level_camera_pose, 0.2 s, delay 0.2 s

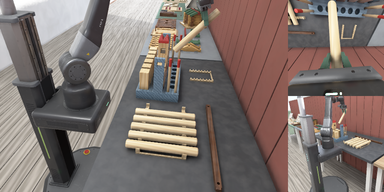R 305 251 1034, 30 95 4, 3 -5 100, 33. Base. Camera 1454, 1 56 83, 100 -1 0
R576563508530595504503495600033 B500500500

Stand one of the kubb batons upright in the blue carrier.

R568561530558582504498496600001
